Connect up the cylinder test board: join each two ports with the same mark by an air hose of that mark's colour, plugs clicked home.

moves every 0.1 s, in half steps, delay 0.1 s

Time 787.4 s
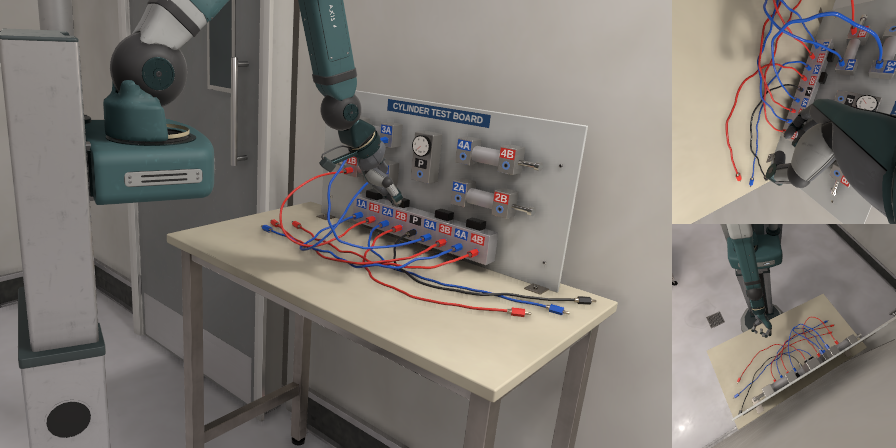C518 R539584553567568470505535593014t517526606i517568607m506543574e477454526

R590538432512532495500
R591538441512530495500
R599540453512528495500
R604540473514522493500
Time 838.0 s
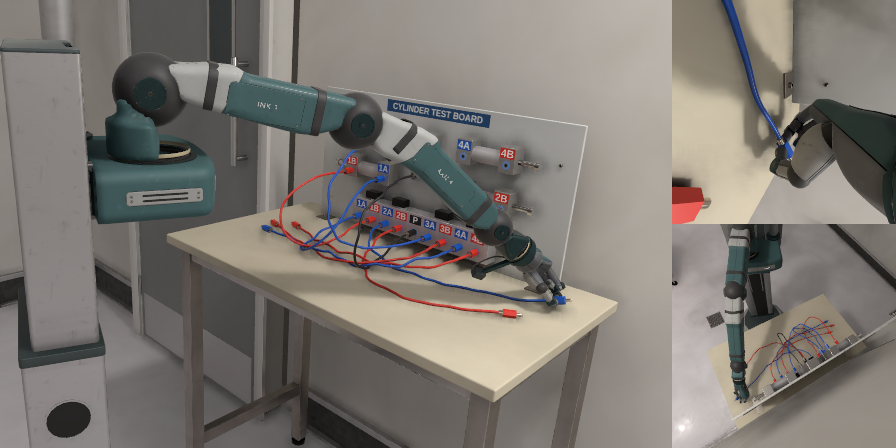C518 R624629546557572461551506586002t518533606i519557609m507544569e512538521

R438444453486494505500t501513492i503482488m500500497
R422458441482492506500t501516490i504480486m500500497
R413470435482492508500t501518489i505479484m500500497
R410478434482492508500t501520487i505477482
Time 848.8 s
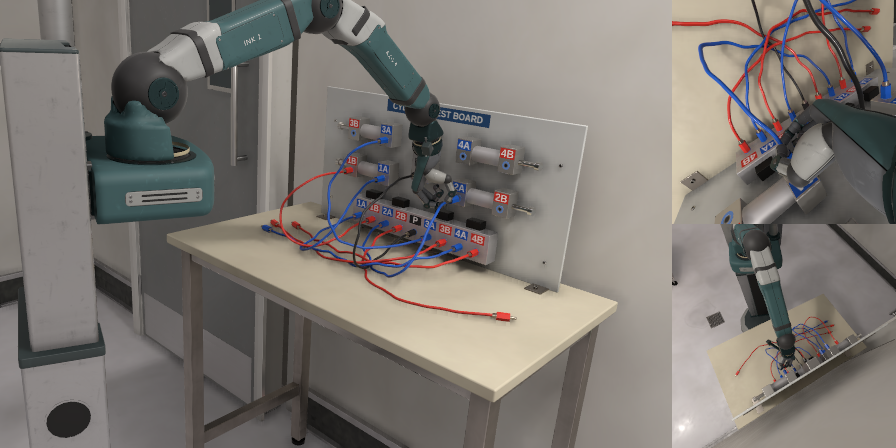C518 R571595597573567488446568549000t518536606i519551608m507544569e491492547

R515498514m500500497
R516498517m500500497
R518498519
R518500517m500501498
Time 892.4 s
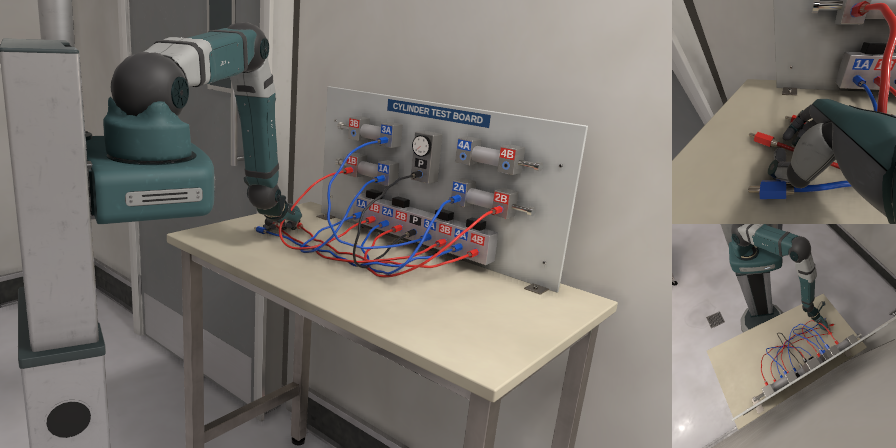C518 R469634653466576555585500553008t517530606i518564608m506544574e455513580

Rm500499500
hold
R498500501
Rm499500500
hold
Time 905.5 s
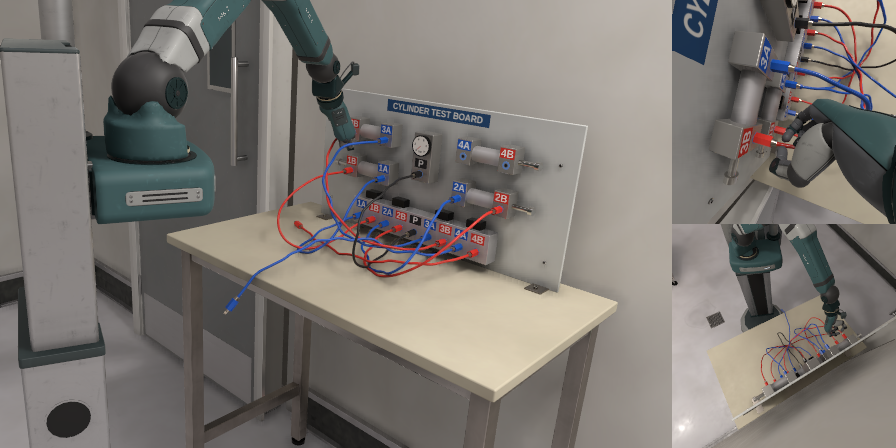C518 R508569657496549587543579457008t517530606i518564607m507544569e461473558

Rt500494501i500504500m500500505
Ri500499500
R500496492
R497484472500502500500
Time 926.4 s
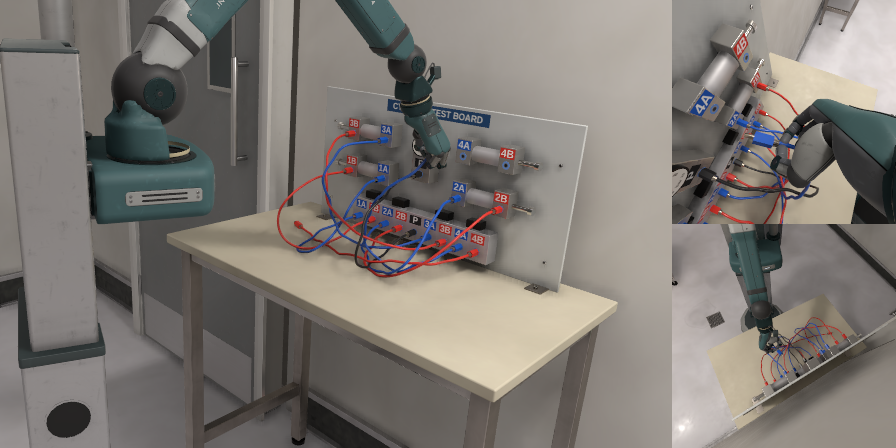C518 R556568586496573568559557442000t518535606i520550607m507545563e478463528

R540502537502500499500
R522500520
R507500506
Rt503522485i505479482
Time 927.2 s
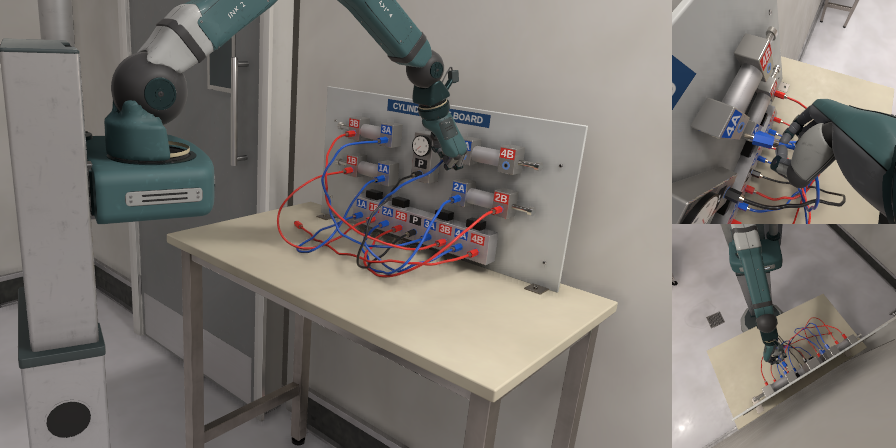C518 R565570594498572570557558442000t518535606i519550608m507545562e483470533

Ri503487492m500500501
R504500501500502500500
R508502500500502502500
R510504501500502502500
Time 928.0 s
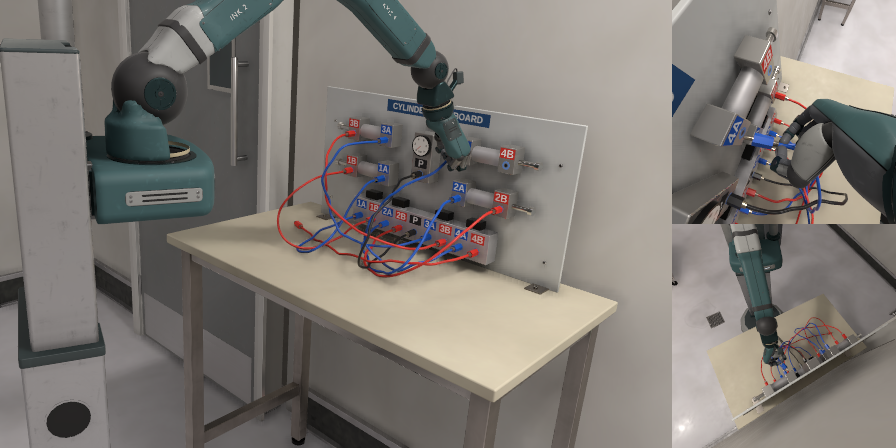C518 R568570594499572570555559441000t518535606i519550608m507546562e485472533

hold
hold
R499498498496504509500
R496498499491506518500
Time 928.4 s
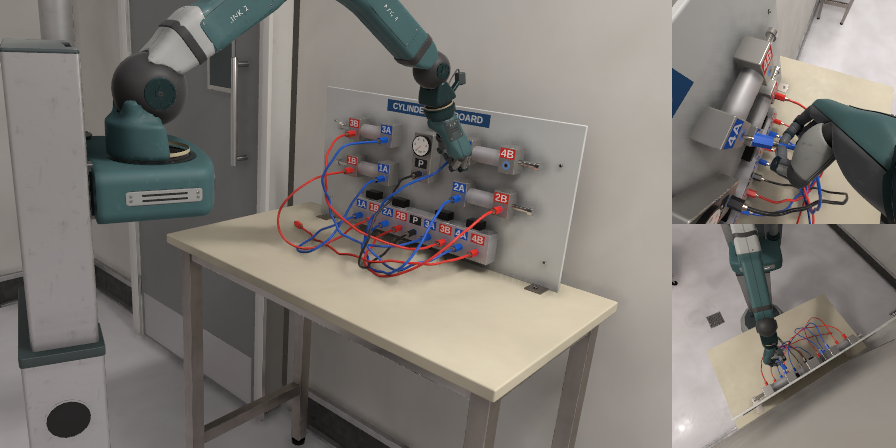C518 R568571594499572570555559440000t518535606i519550608m507546562e486472533

R496500499488506524500
R496500501485506525500
R496498501485506525500t502514493i503486491
R497496503485506525500t502516491i504484488
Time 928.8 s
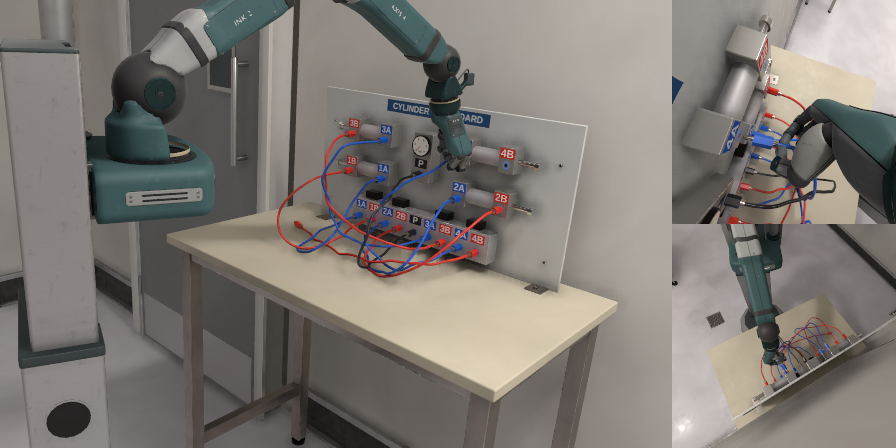C518 R567571594490576564542561433000t518535606i519550608m507546562e488477535

R497498503489504520500t502519489i504483486
R500500502490504514500t502516491i504484488
R500498500496502509500i504485489
Rt502512494i503488492
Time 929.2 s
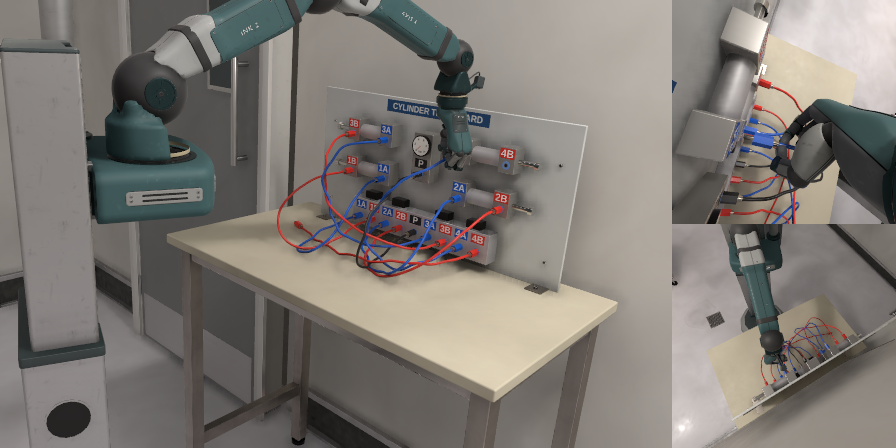C518 R566570594481579558531561427000t518535606i519550608m507546562e492484538

Rt501512494
hold
hold
R503494505
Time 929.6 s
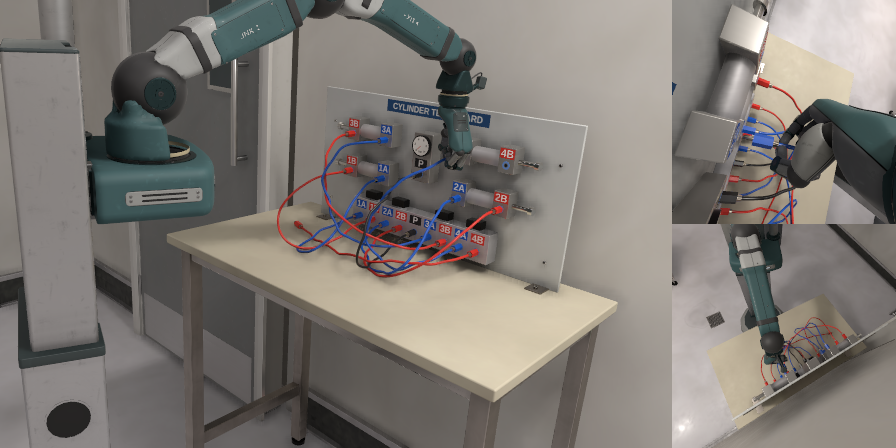C518 R566570594480580557530560426000t518535606i519550608m507546562e493485539

R504490507
R506492508
R505498505
R503502503
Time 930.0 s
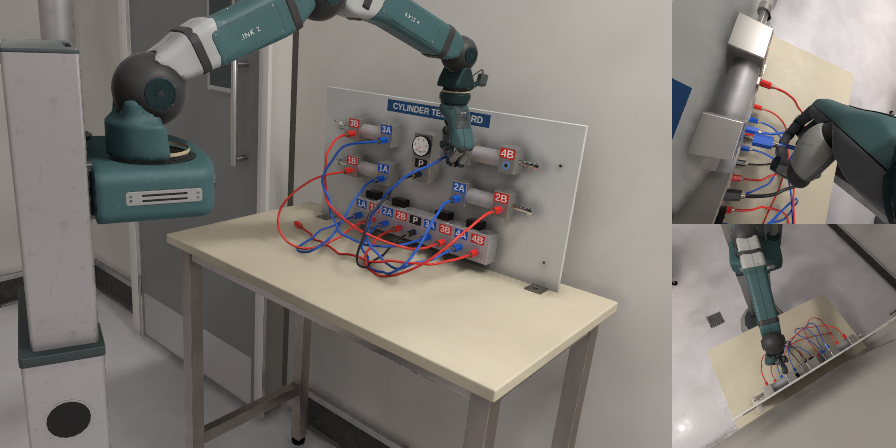C518 R567569595480580557530560426000t518535606i519550608m507546562e493486539

R503504503
R501504502
R501504502t502514493i503486491
R501500502t502516491i504484489
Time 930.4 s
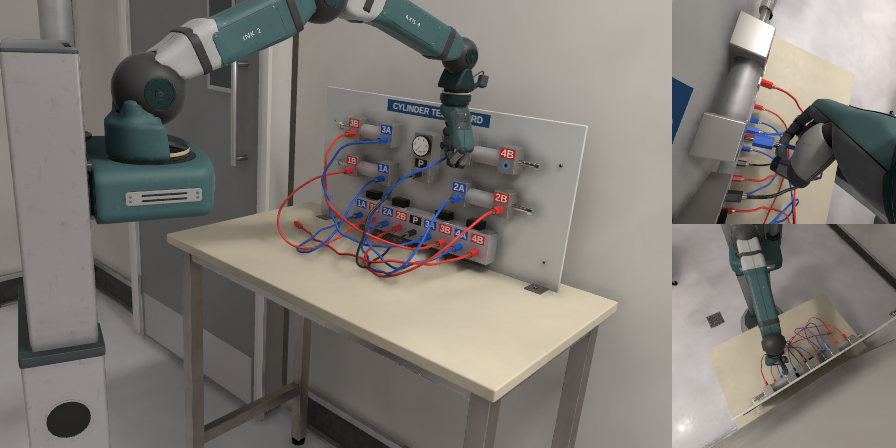C518 R567570596480580557530561426000t518535606i519550608m507546562e494487540

R501496502t502518489i504483486
R501492502t503521487i505481484
R503494503500498500500t503523485i505479482
Rt504524484i506478481
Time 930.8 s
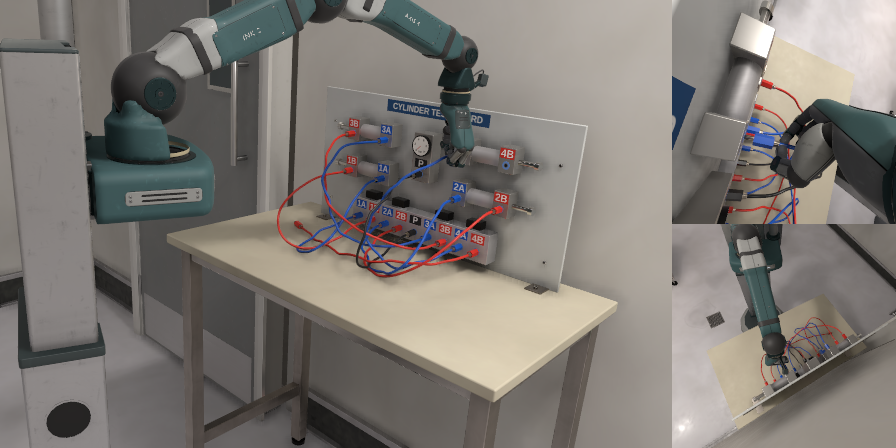C518 R567569596480580557530561426000t518535606i519550607m507546562e494487540

R503502503t503524484
R505504503
R505502505
hold
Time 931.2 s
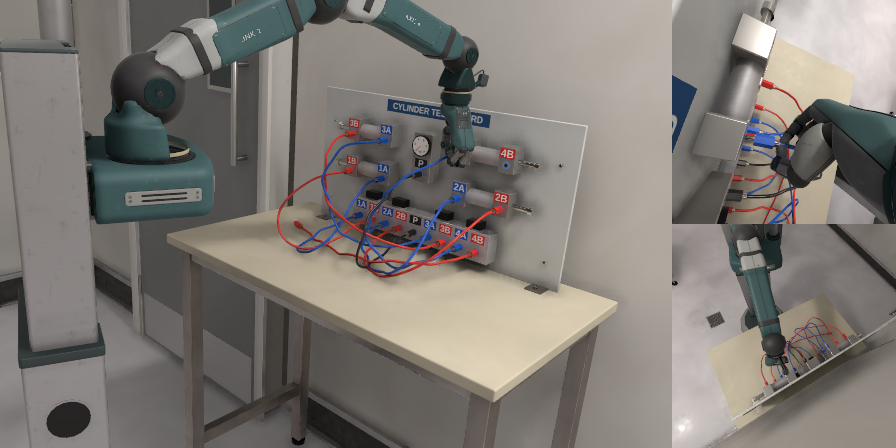C518 R568569596480580557530561426000t518536606i519550607m507546562e494487540

R505500505
hold
hold
R500500500500500500500
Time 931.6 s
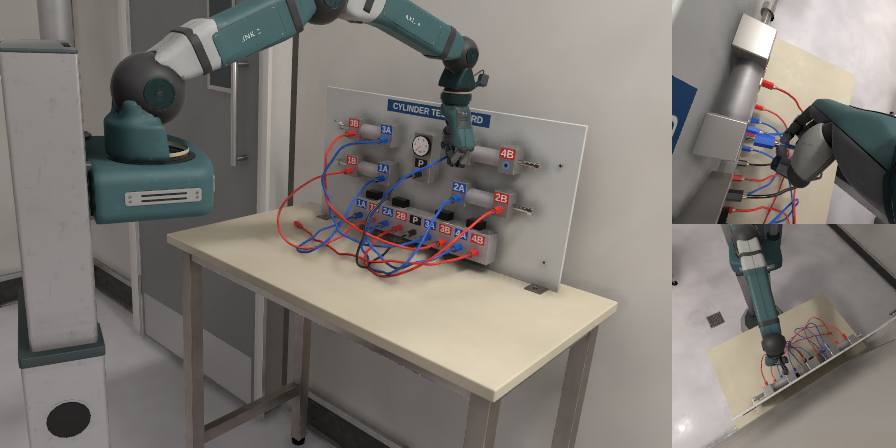C518 R568569596480580557530561426000t518536606i519550607m507546562e494488540

R495502497
R495504495
R497506495
R502504499t503521487i505480484
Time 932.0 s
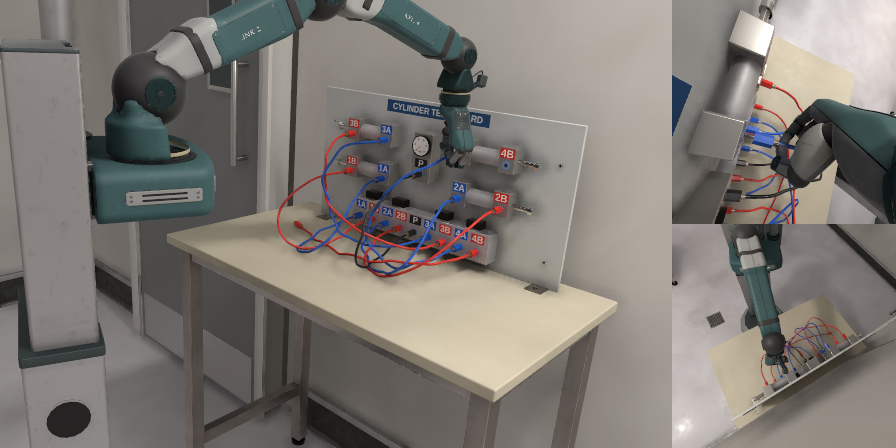C518 R567569595480580557530561426000t518536606i519550607m507546562e493486539

R503502503t502517490i504483487m500500499
R505500505t501513493i503486491
R505498505t501512494i503487492
R505498505t502513493i503486491
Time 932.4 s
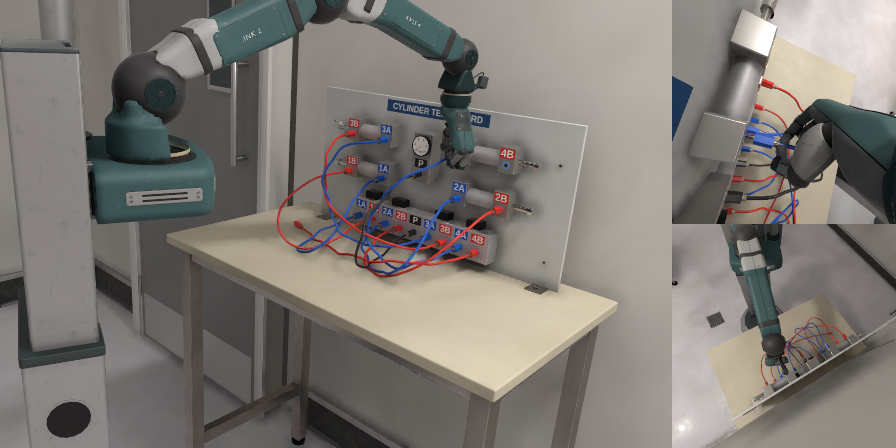C518 R568570596480580557530560426000t518535606i519550608m507546561e494487540

R507500506t502516491i504484489m500500501
Rt502518489i504483487
Rt503520487i505481484
Rt503522486i505479483
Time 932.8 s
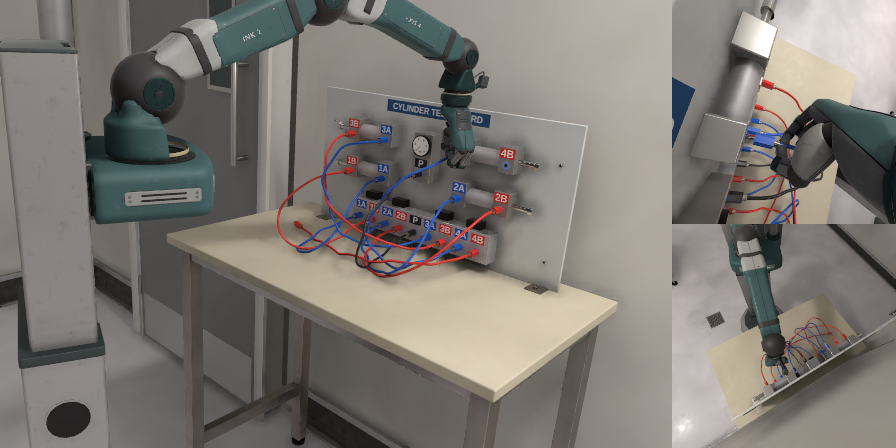C518 R568570596480580557530561426000t518535606i519550607m507546562e494488540

Rt504524484i506478481
hold
hold
R500502500t503524484
R495502497
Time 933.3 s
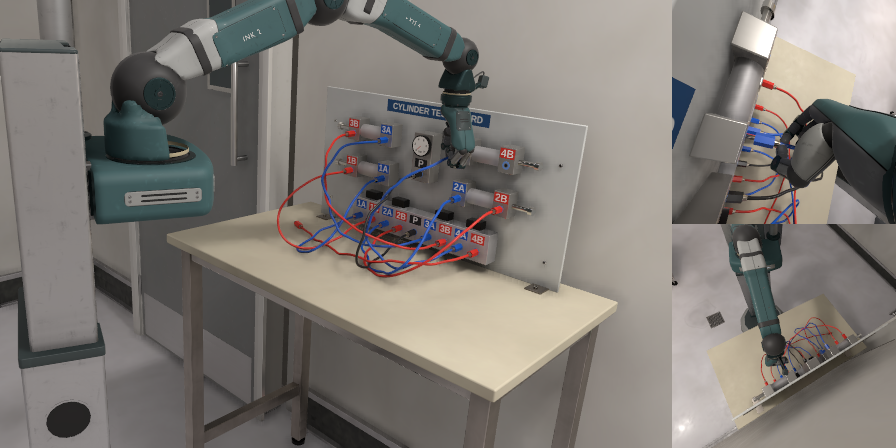C518 R568570596480580557530561426000t518536606i519550607m507546562e494488540

R495500497
R495500497
Rt503521487i505480485
R498500500t502517490i504483488m500500499
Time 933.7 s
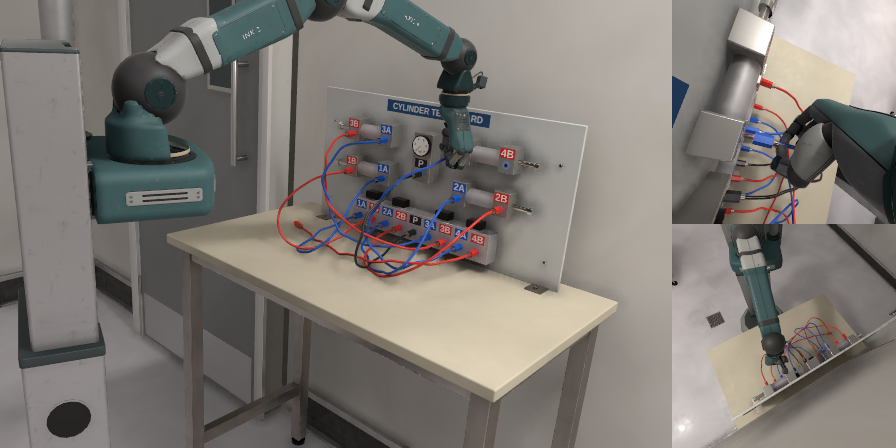C518 R567570595480580557530561426000t518536606i519550607m507546562e493486539

Rt501513493i503486491
Rt502512494i503488492
hold
Rm500500501
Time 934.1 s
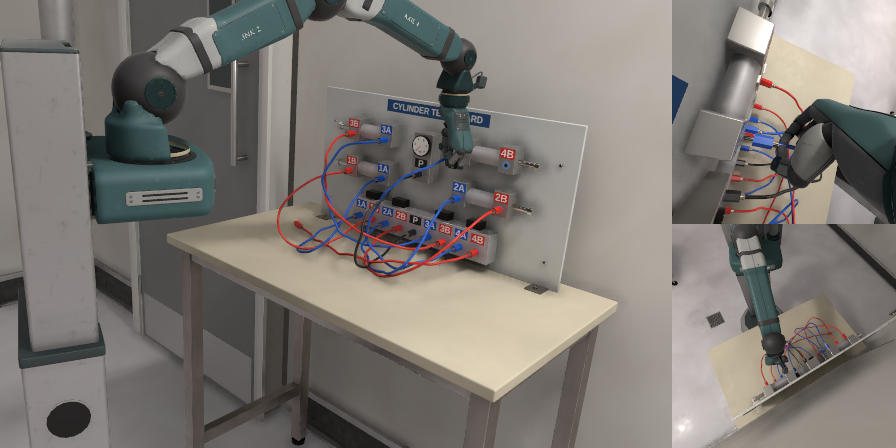C518 R567570595480580557530561426000t517535606i519550608m507546561e493486539

hold
R500502498
R502504499
R504504501
R505502503
R505500503
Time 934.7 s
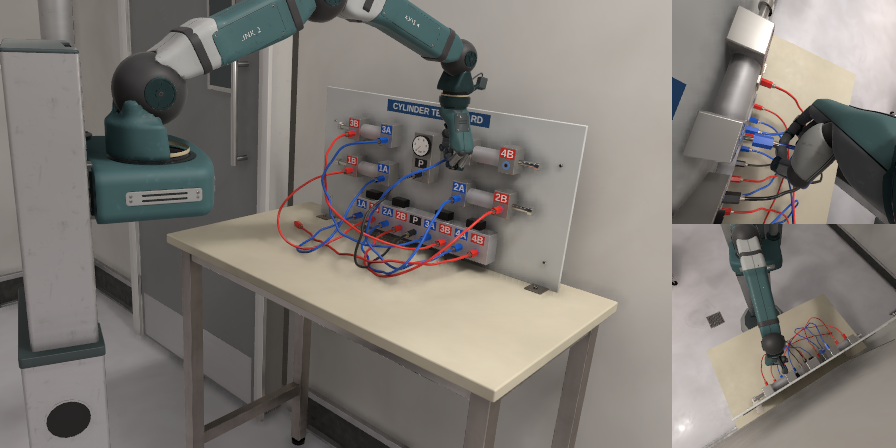C518 R567571595480580557530561426000t517535606i519550608m507546562e494487539

R505498503
R505498505t502514493i503486491
Rt502516491i503484489
R505500505t502519489i504483487
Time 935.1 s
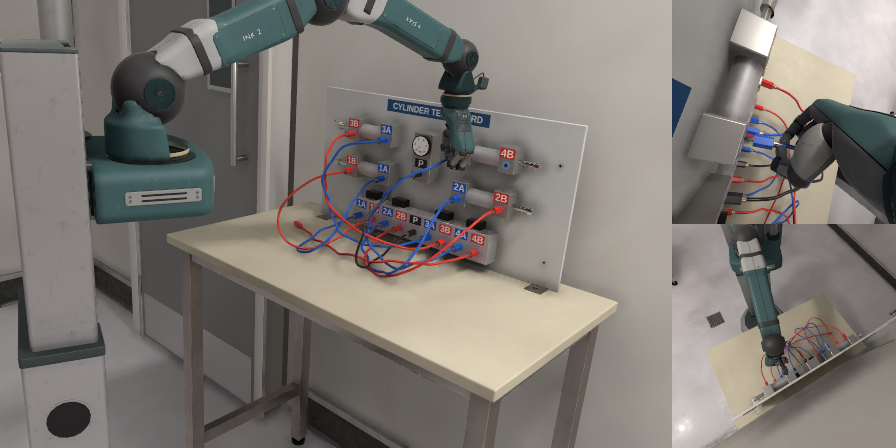C518 R568571595480580557530561426000t517535606i519550607m507546562e494488540

R505500505t503521487i505481485
Rt503523485i505479482
Rt504524484i506478481
hold
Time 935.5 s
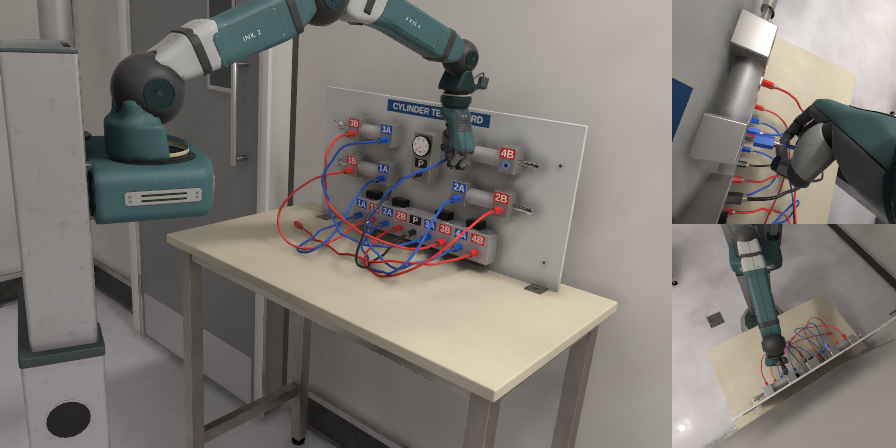C518 R568570596480580557530561426000t517535606i519550607m507546562e494488540

hold
R503506505506504491500
R501512504513506483500
R500512506517506475500
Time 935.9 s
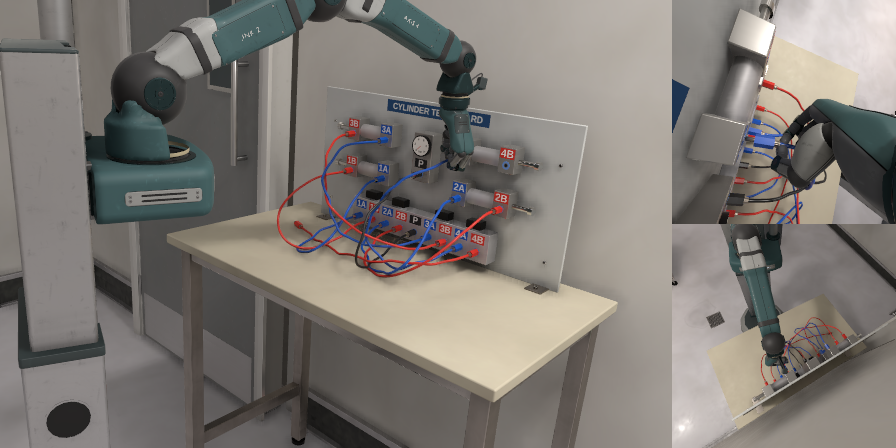C518 R568571596484579560531561427000t518536606i519550607m507546562e493486539

R502514507517502473500
R505514505517502473500
R505514503517502475500
R505508503510500484500
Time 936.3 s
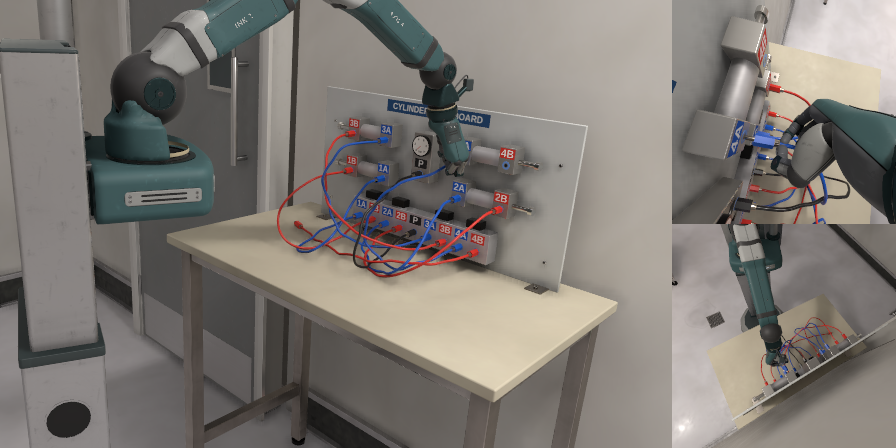C518 R568574597499572569541563434000t518536606i519550607m507546562e488477537

R505502503504500493500
hold
hold
hold
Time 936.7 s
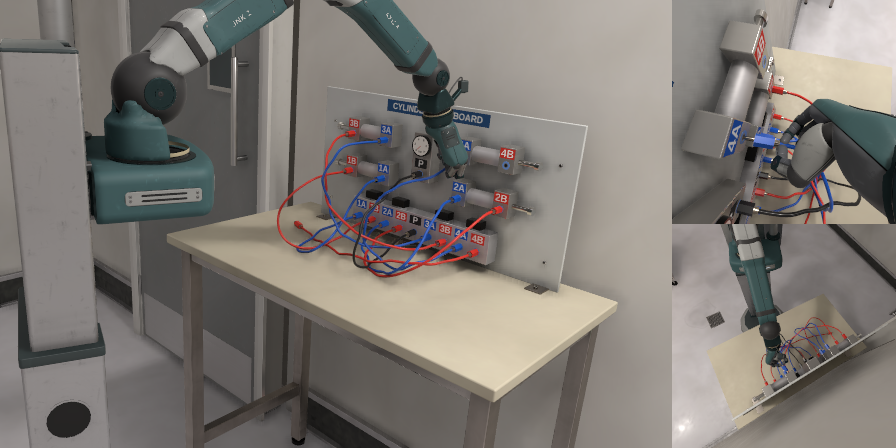C518 R569575597503570571544563436000t518536606i519550607m507546562e487475536

R498498501500502500500
R495498497500504502500
R497496497499502504500
R499494496497500505500
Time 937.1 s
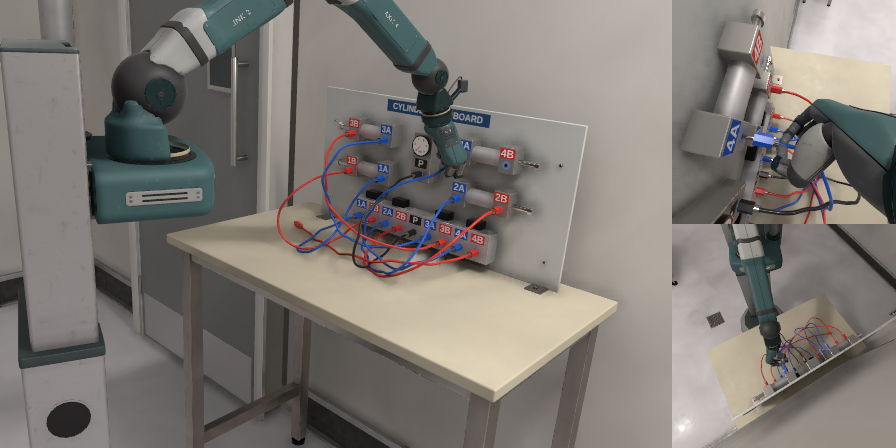C518 R568574597504570572543564436000t518536606i519550607m507546562e487475536

R500492498497500505500t503521487i505480485
R500496500497500505500t502517490i504483488m500500499
R501496502496500507500t502513493i503487491
R503494503494500509500t502512494i503488492
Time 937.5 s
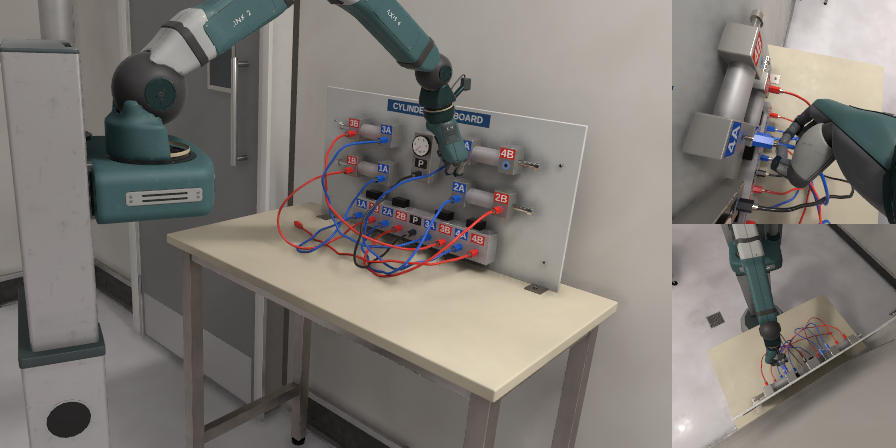C518 R568573596501572570540564434000t517535606i519550607m507546562e487475536

R503492503490498514500
R503490503487498517500m500500501
R505488505486500521500
R505486505487500519500
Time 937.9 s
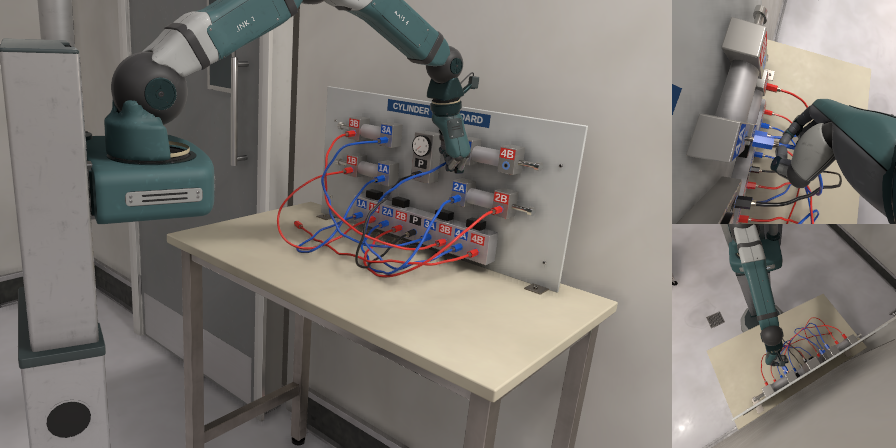C518 R568572596493576564534563430000t517535606i519550607m507545562e489479537

R503492505493500513500t502515492i503486490
Rt503517490i504484488
R501500502t503520488i504482486
R503500503500498500500t503522486i505480484
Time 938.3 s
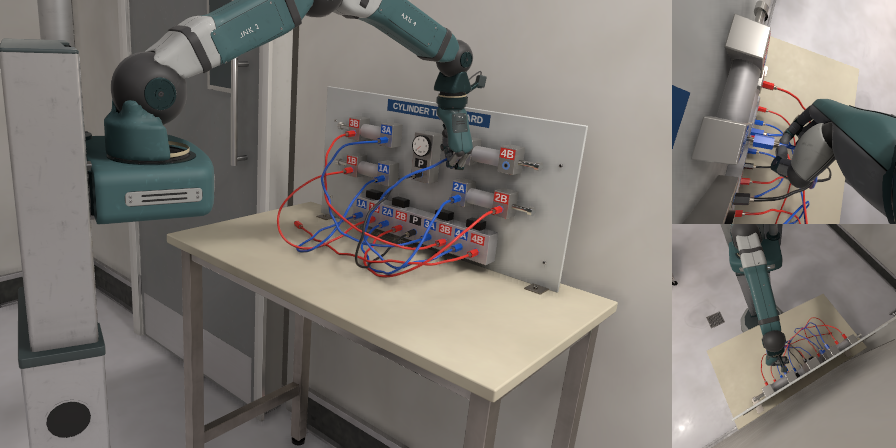C518 R568570597487578561529562427000t517535606i519550607m507546562e492484539

Rt503524484i505479482
Rt504525483i506478481
hold
R503498503500500500500
R507498504500500502500
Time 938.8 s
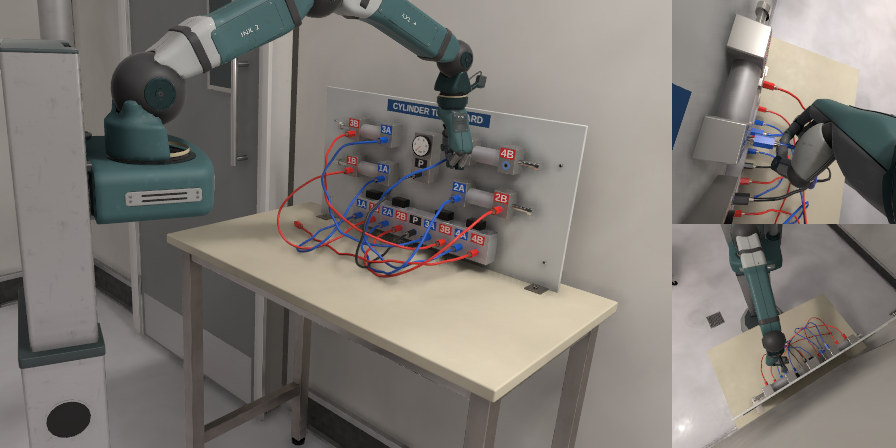C518 R568570597486578561529562427000t517536606i519550607m507546562e492485539

R511496507497500503500
R514498512
R515500514
R514502516
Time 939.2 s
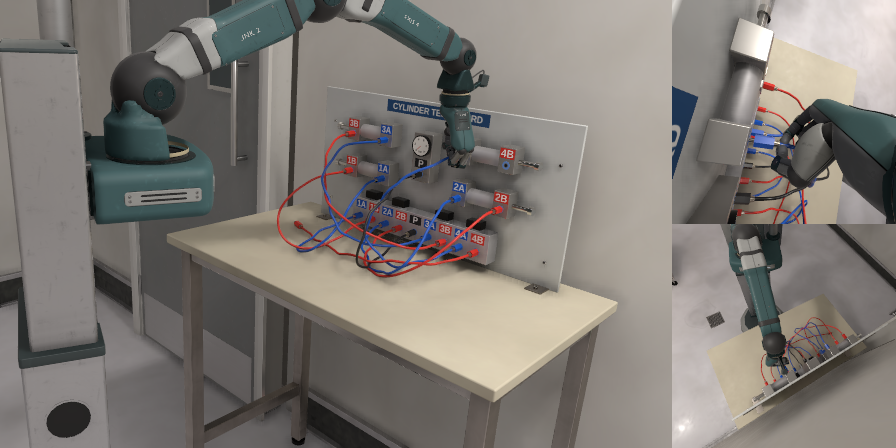C518 R569570597485579560528561426000t517536606i519550607m507546562e494487540

R516502517
R518502519t504523484
R521502524
R522502526
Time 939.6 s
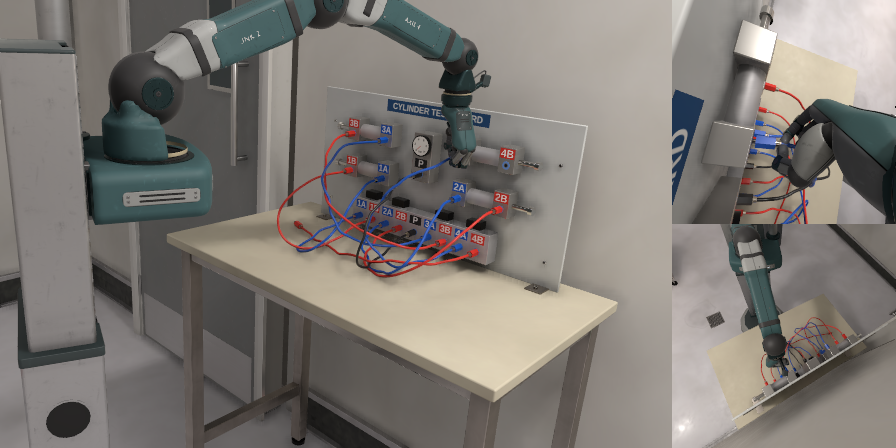C518 R570570597485579560527561426000t517537606i519551607m507546562e495490541

R524502529
R526502529
R522502526i506476482
R513502516
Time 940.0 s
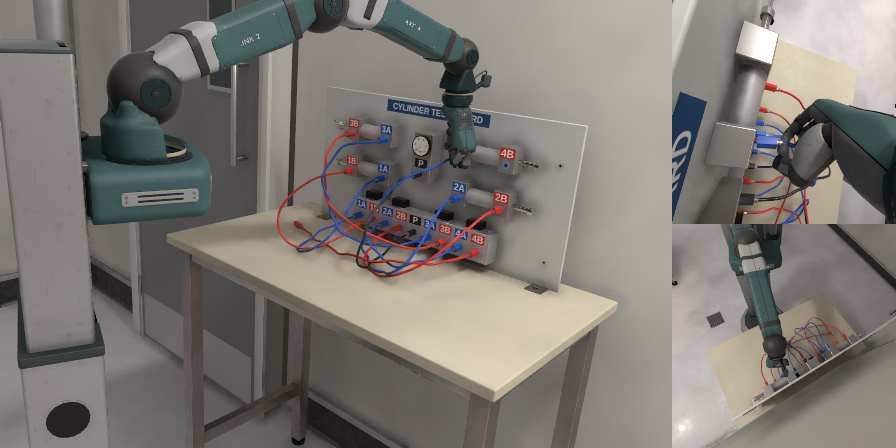C518 R570570598485579560527561426000t517538605i519552607m507546562e495492541

R503502505
R500502502
R500502502
hold
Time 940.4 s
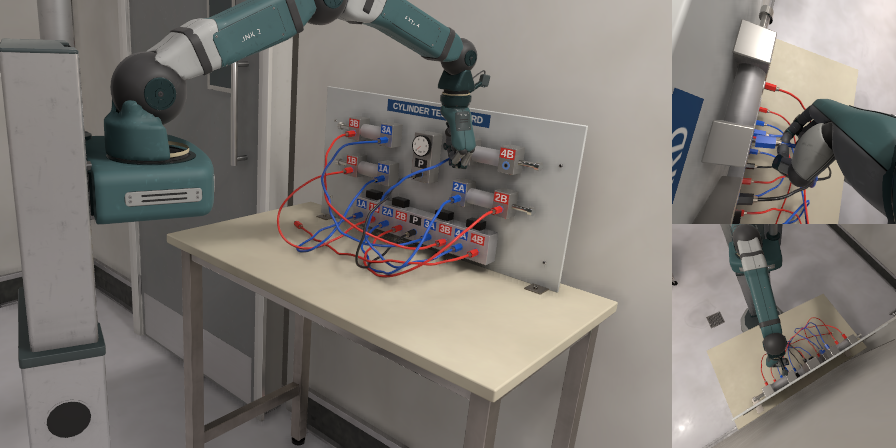C518 R570570598486579560528561426000t517538606i519552607m507546562e494487540

R503500503
hold
hold
R507496506
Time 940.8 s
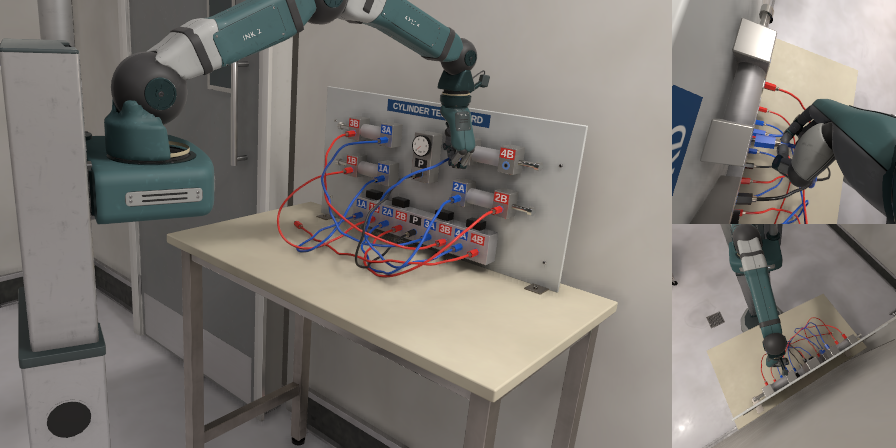C518 R569570597485579560528561426000t517537606i519551607m507546562e494487540

R510494509
R512494511
R515496514
R516498518
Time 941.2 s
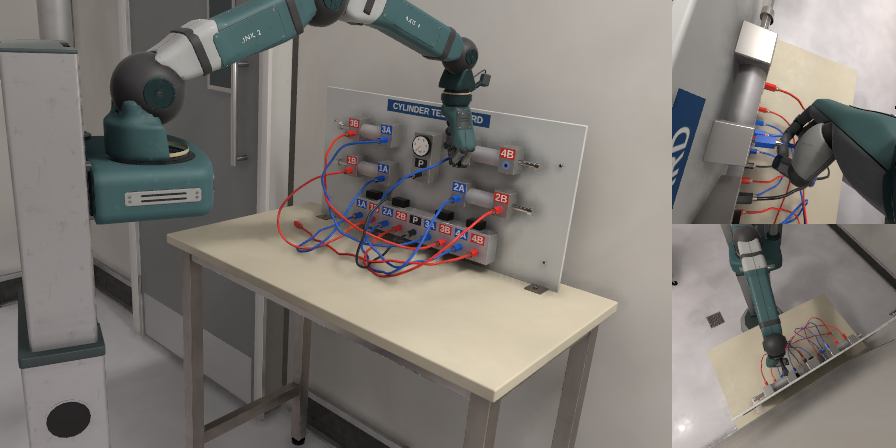C518 R570569598485579560528561426000t517538606i519552607m507546562e494489540

R520498519i506476481
R521498522
R524498527
R528500530
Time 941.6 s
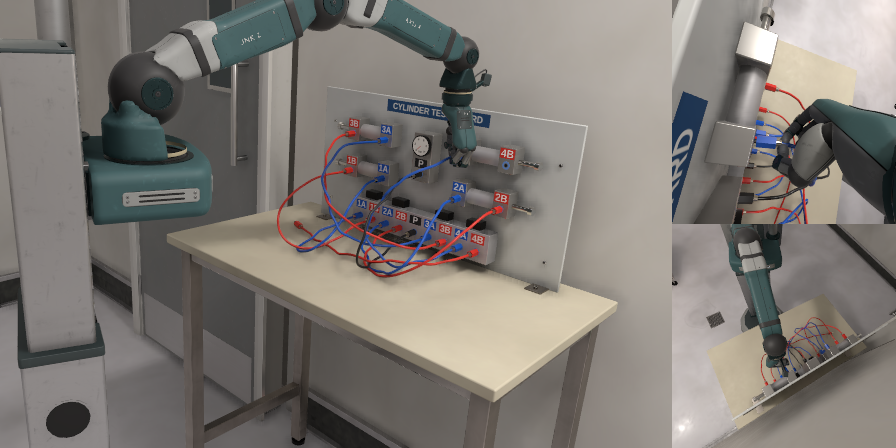C518 R570569598485579559527561426000t517538606i519552607m507546562e495491541

R529500530
R529500532
R526500529
R514500516
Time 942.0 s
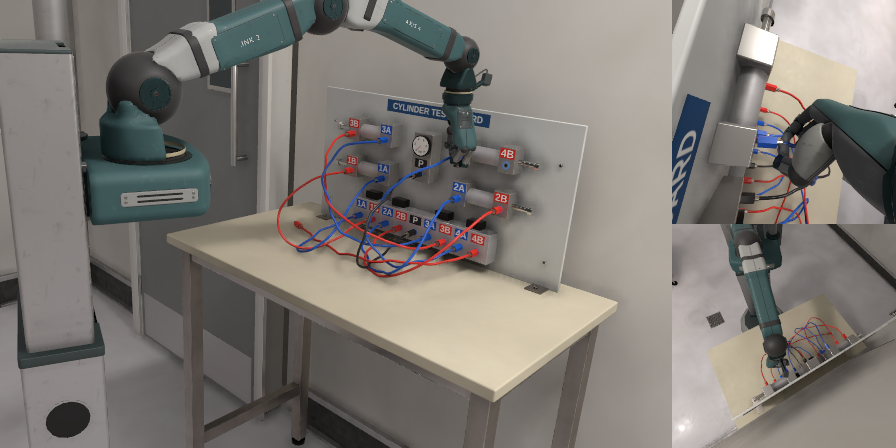C518 R570569598485579560526561426000t516538606i519553607m507546562e495492541

R503500503
R498502500
R498500500
hold
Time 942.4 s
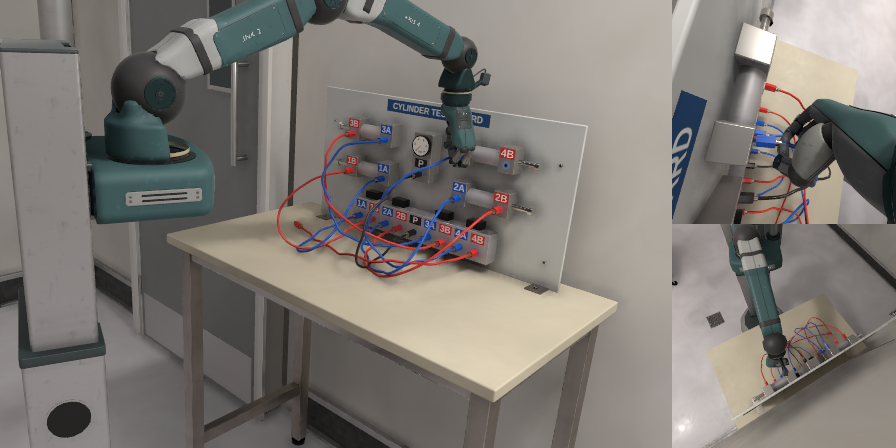C518 R570569598486579560528561426000t517538606i519553607m507546562e494487540

hold
hold
R505502505
R508506508
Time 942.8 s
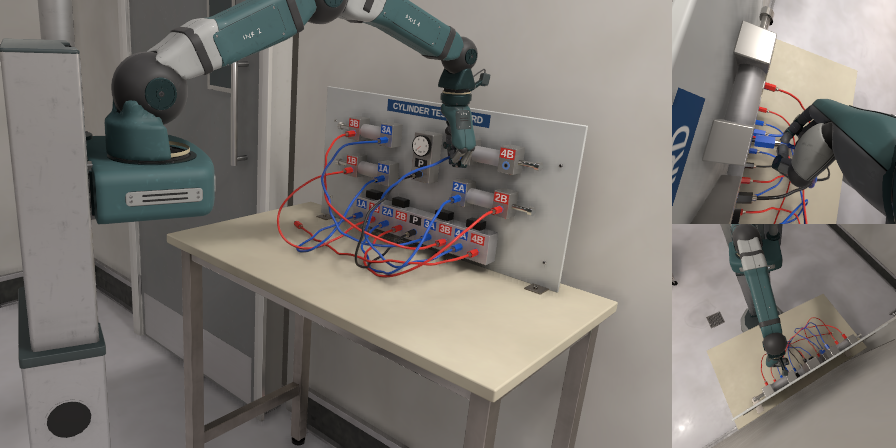C518 R570569597485579560528561426000t517537606i519552608m507546562e494487540

R511506513
R514504516
R518502519
R519502521
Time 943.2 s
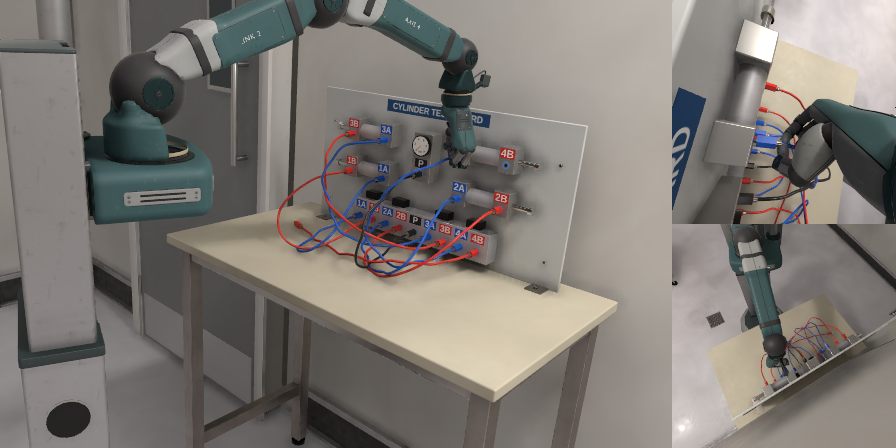C518 R570570598485579560528561426000t516538606i519552607m507546562e494490541

R521502524
R524502527
R528502530
R531502533
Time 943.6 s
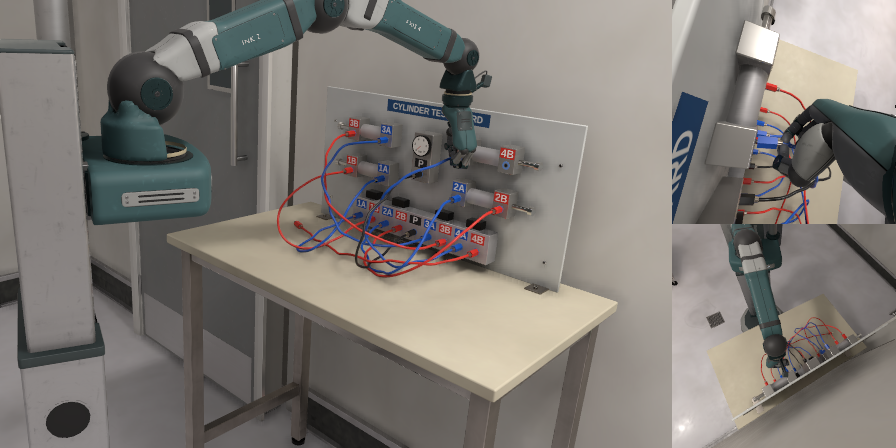C518 R570570598485579560527561426000t516538605i519552607m507546562e495492541

hold
R525502523
R512498509
R499498496
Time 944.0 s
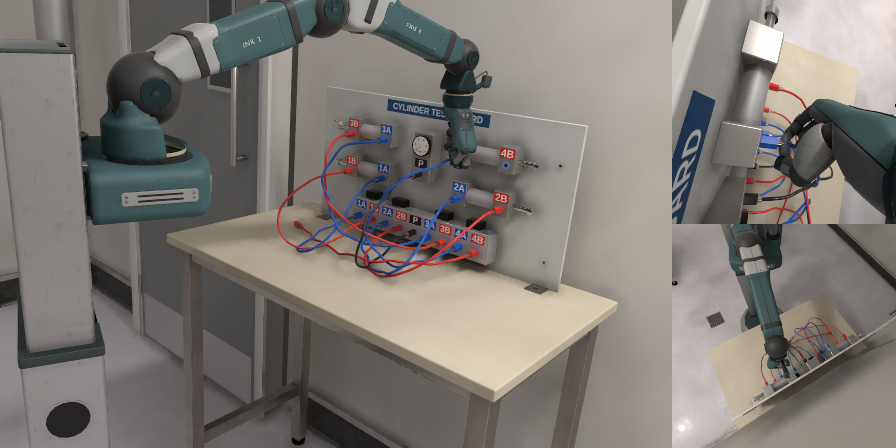C518 R571570599485579560527561426000t515539605i519552607m507546562e496493542

R496500493
R496498493
hold
R500498494t505522484
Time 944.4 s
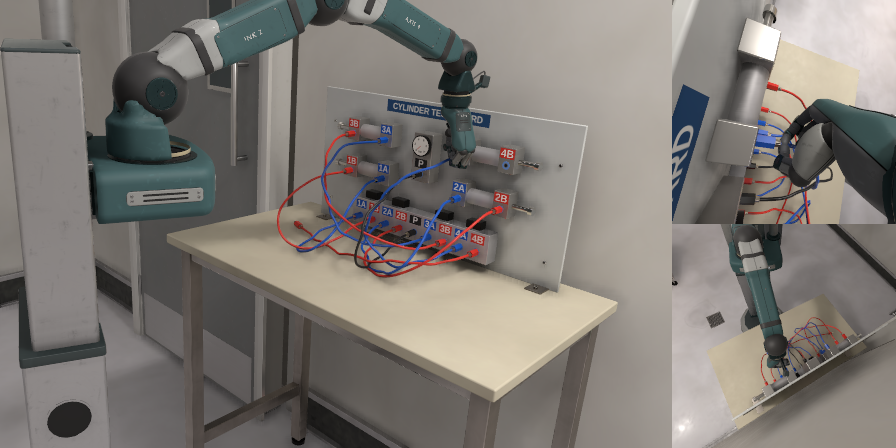C518 R570570599486579560528561426000t516539605i520549607m507546562e494488540

hold
R499498496
R499498498500500500500
hold
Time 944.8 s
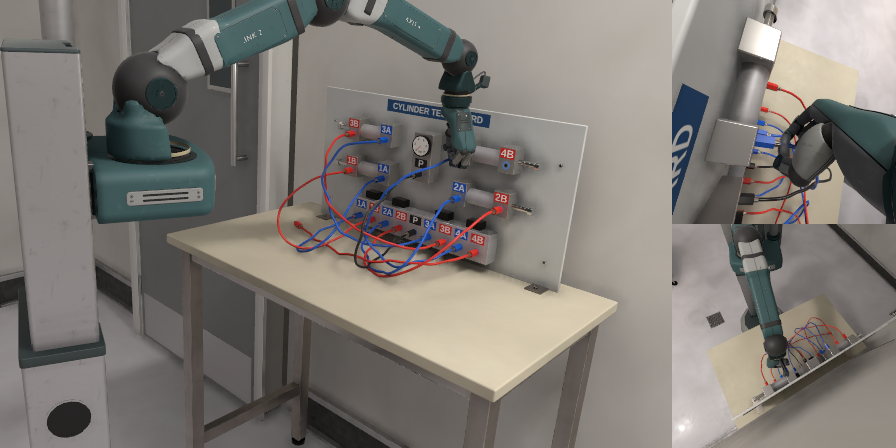C518 R570570598485579559528561426000t516538605i520548607m507546562e494488540

hold
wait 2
Rt504517489i503485487m500500502
Rt502501497i500503497m500499503
Rt501488502i497520501m499498509
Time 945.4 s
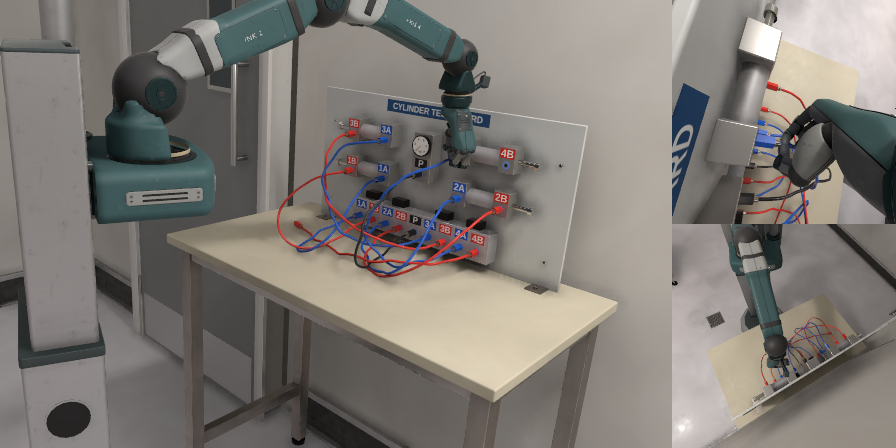C518 R570570598484579559528561426000t516538605i520548607m507545562e494489541

Rt501484502i497523501m499499507
Rt502483503i497524502m499499507
Rt500491501i498510501m500500505
Rt500498499i500502500
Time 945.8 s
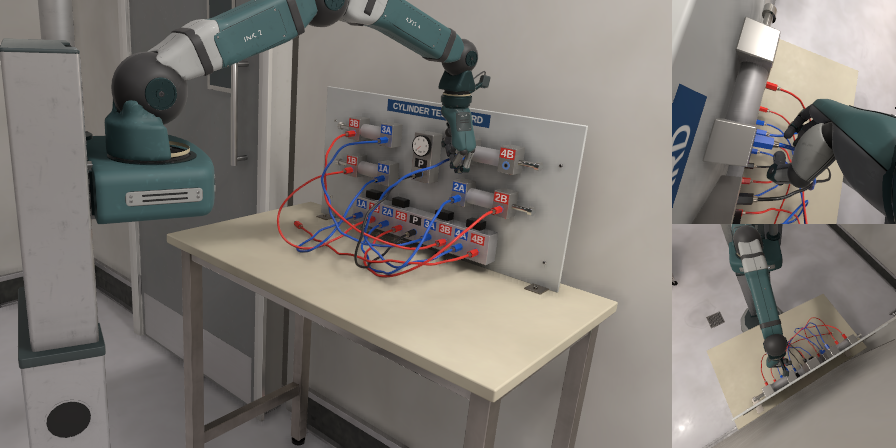C518 R570570598485579559528561426018t517524607i517570607m506544571e494488540

R502500500t500501499i500498500
R500484485500502500500
R496464468500504500500
R477454451500506498500
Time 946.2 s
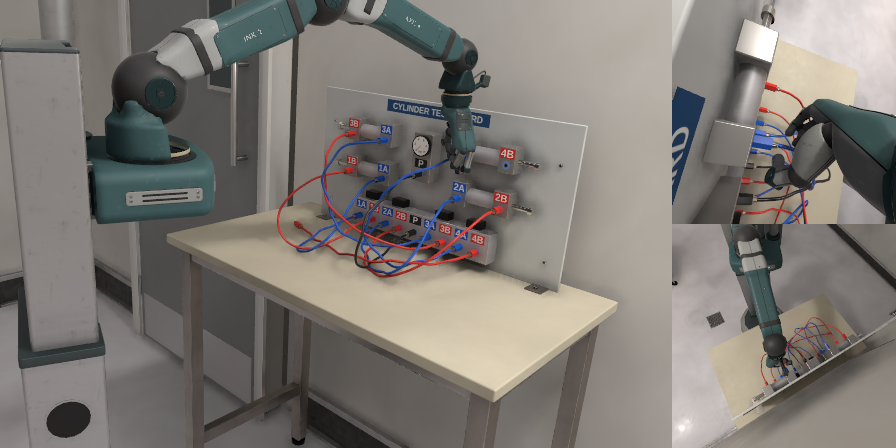C518 R570569597485579560528561426021t517522606i517572608m506544574e494487540

R456452439
R429466439501498496500
R411488442504490493500
R402506448505484489500
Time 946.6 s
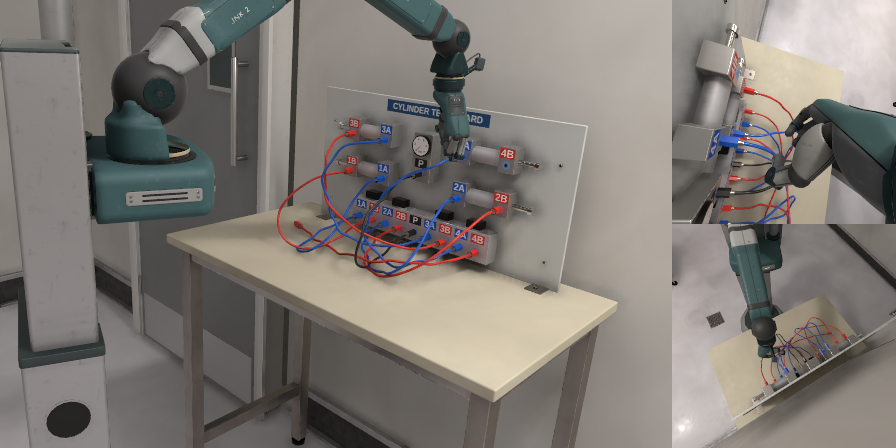C518 R561560586488578561527562426020t517522606i517572608m506544574e485470532

R399514452505482489500
R396518455503480488500
R397520457503480488500
R396524469503476486500
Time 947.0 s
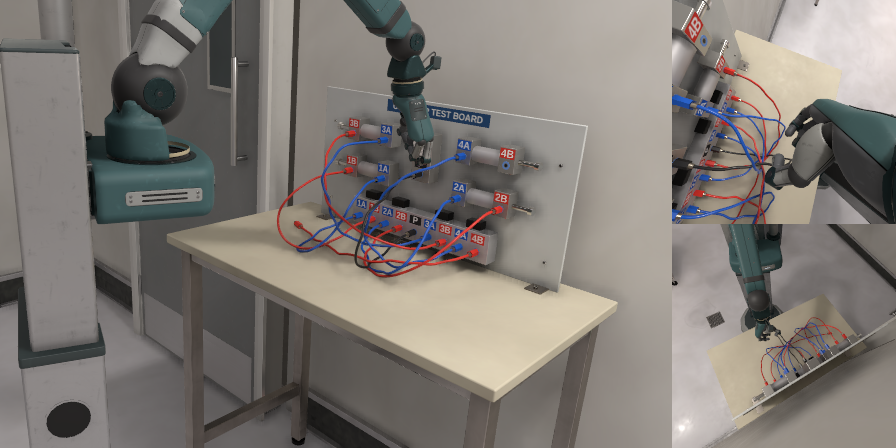C518 R541562575488577562542561433020t517522606i517572608m506544574e469455523

R394528485504472484500
R398532505503468486500
R406534521503466486500
R416536538503464486500
